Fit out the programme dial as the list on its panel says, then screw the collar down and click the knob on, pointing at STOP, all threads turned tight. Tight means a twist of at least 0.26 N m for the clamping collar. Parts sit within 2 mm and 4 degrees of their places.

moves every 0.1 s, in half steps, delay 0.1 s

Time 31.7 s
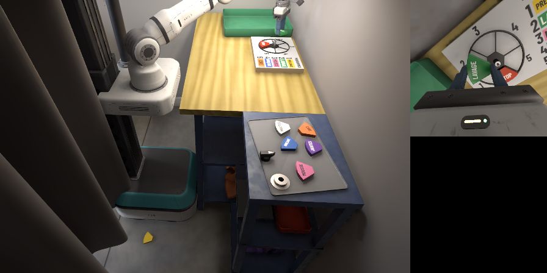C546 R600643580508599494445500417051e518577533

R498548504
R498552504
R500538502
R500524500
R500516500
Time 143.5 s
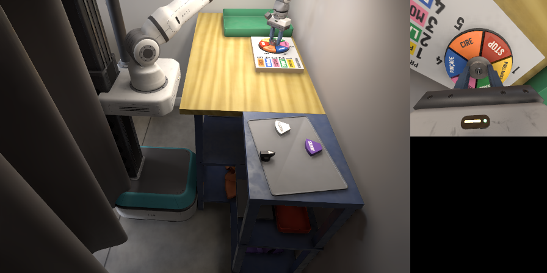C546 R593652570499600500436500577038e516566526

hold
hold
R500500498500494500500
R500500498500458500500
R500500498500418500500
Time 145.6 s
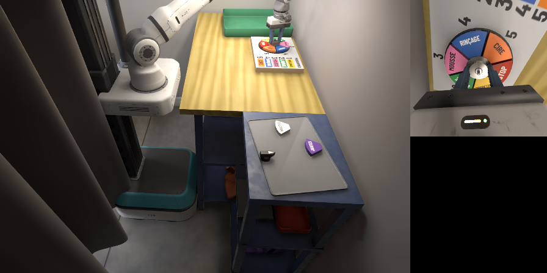C546 R593652570500600500404500472038e516566525

R500498500500536500500
R500498500500520500500
hold
hold
R500498500500522500500
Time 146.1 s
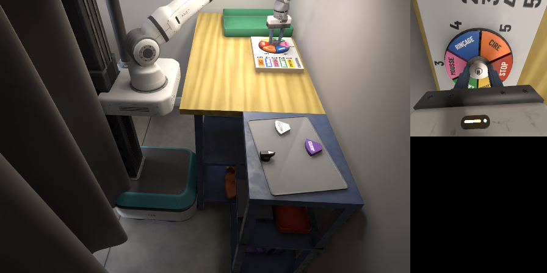C546 R593652570500600500400500491038e516566525

R500498500500540500500
R500498500500530500500
R500498500500512500500
hold
hold
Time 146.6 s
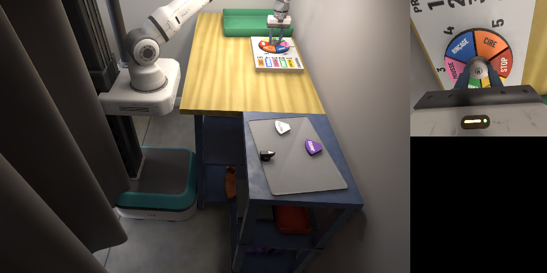C546 R593652570500600500401500510038e516566525

R500498500500522500500
R500498500500540500500
R500498500500532500500
hold
hold
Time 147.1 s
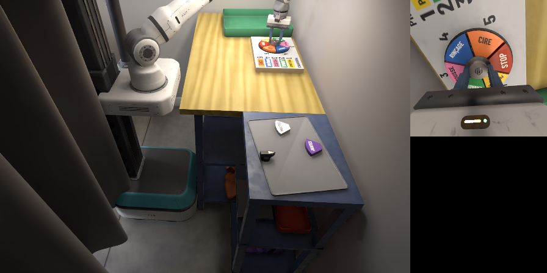C546 R593652570500600500404500528038e516566526

hold
hold
R500498500500532500505
R500498500500564500500
R500498500500578500500
R500498500500572500500
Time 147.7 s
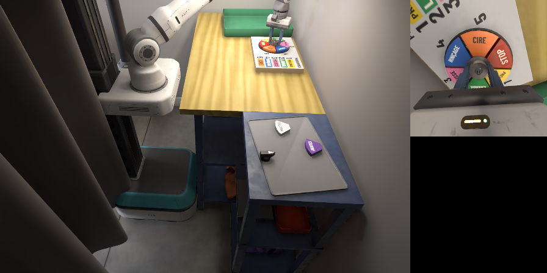C546 R593652570500600500414500550039e516566526

R500498500500546500500
hold
hold
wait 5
R500496500500500500510
hold
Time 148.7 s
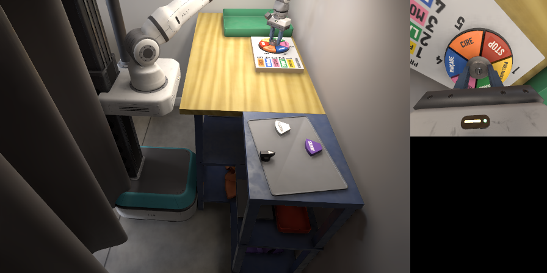C546 R593652570500600500436500577039e516566526

hold
R500498500
hold
hold
R500500500500478500500
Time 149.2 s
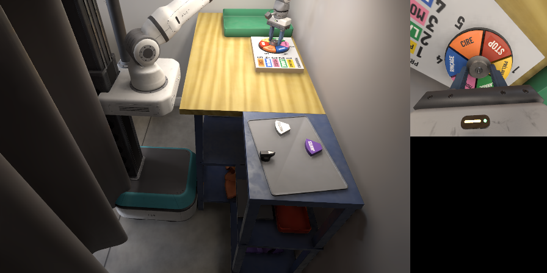C546 R593652570500600500436500577049e516566526

R500498500500438500500
R500498500500406500500
R498500500500396500500
R498500500500396500500
R500500500500394500500
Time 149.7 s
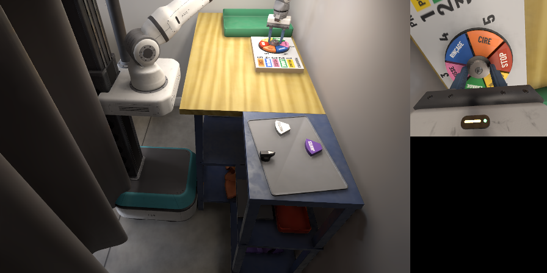C546 R593652570500600500402500520049e516566526

R500500500500418500500
R500500498500458500500
hold
hold
hold
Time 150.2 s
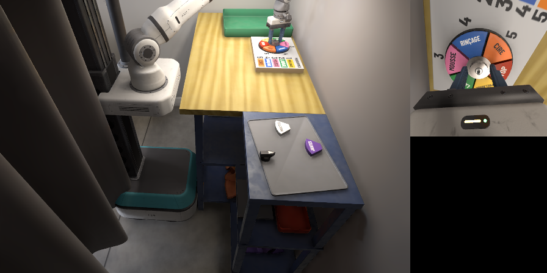C546 R593652570500600500404500472049e516565525

R500500500500502500460
R500500500500500500460
R500500500500500500460
R500498500500500500460
R500498502500500500461
hold
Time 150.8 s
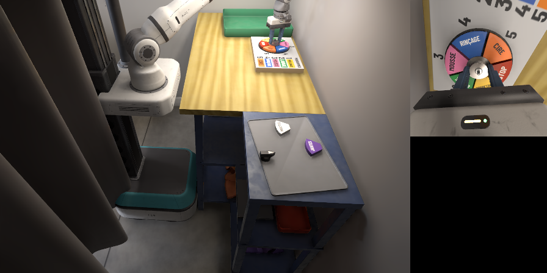C546 R593652570500600500404500473039e516566525

R500498502500512500500
R500498502500532500500
R500498502500536500500
R500498500500528500500
hold
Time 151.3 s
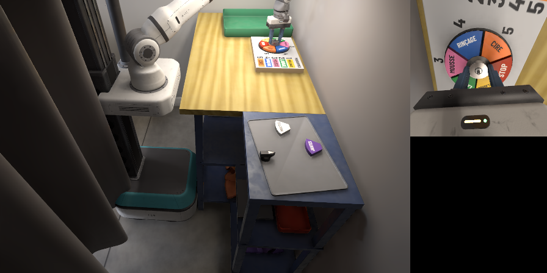C546 R593652570499600500401499486039e516566526

hold
R500498500500504500510
hold
hold
hold
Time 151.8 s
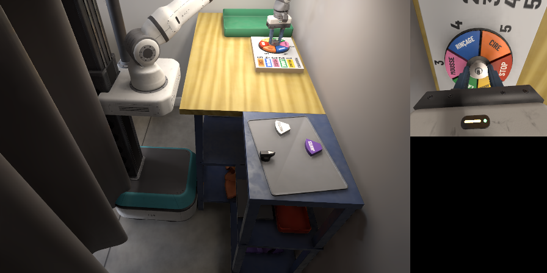C546 R593652570500600500400500490043e516566526

hold
hold
R500498500
R500488500
R500476500
R498464500
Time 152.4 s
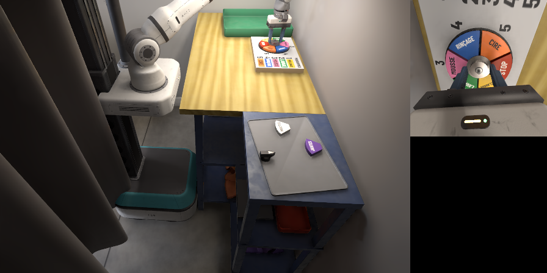C546 R593651570499600500400499491048e516566526

R498456494
R494450470500494500500
R487452437500486500500
R479468401500478500500
R473488378500472500500
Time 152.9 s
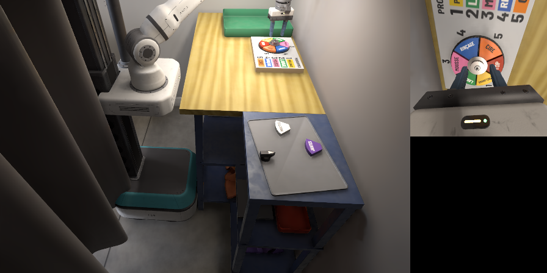C546 R592640564500600500401500487048e513557521

R472498368500470500500
R472498368500470500500
R472500368500470500500
R472500368498468500500
R472500368498468500500
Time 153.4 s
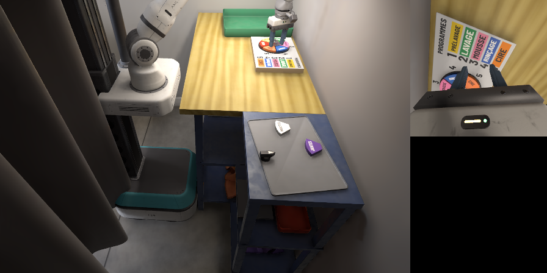C546 R584639530500600501408500461048e504540503

R472498368498470500500
R472500368498470500500
R472500368498470500500
R472500368500470500500
R472498368500470500500
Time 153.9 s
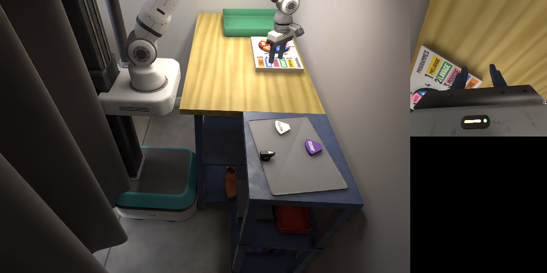C546 R576639492500600500424501435048e496530484

R472498368498468500500
R472500368498468500500
R472500368498470500500
R472500368498470500500
R472500368498470502500
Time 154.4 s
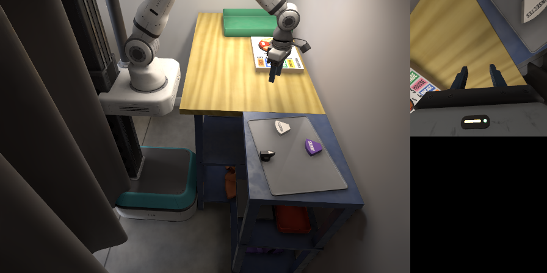C546 R569639460501600501443501418048e492528473

R472500368498468502500
R472500368498468500500
R472500368498470500500
R472500368498470500500
R472506368498470500500
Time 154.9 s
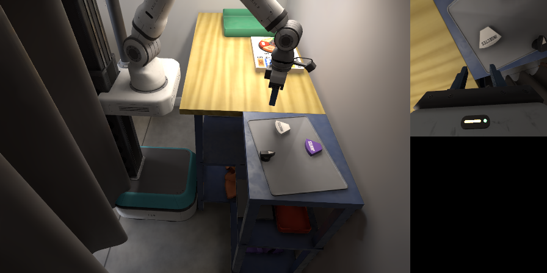C546 R561639425500600501469501405048e489529458

R472516370498470500500
R472526372498470500500
R475542386498474500500
R481556405498478500500
R487554437498484500500
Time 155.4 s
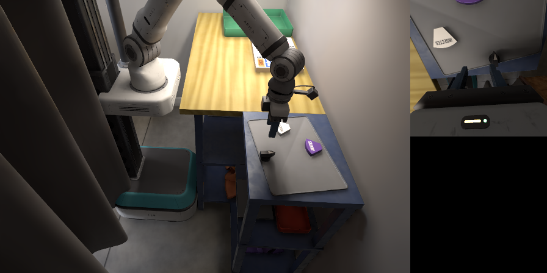C546 R553644392500600501495501400048e491537441

R493542462498490500500
R497522484
hold
hold
hold
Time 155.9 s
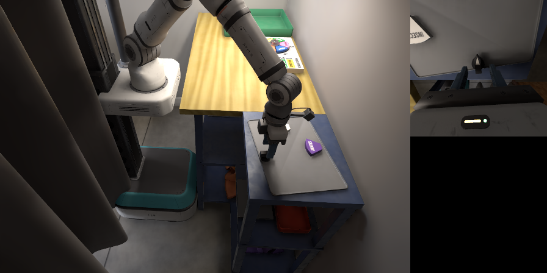C546 R551653382500600500503500400048e493543434

hold
R500512500500500500483
R500524500502502500500
R500528500
R500522500
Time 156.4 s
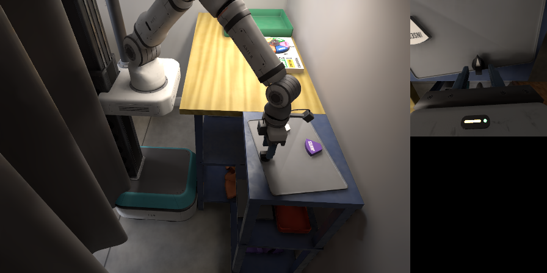C546 R551656382500600500502500400038e494544433

R498516502
R500510500
R500504500
hold
hold
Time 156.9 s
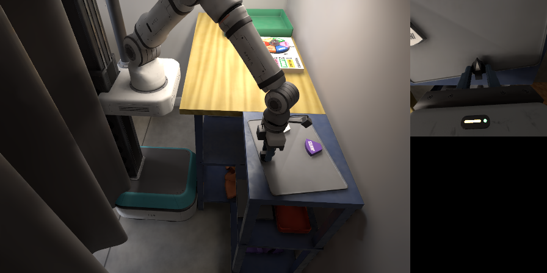C546 R551660382500600501502501400031e495546432

hold
hold
R498502500
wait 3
R500500502500500500469
hold
hold
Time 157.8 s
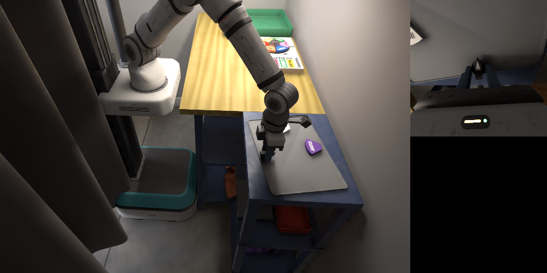C546 R551660383500600501502501400027e495546432

hold
hold
hold
R500486500
R500462500
R500436506500496500500
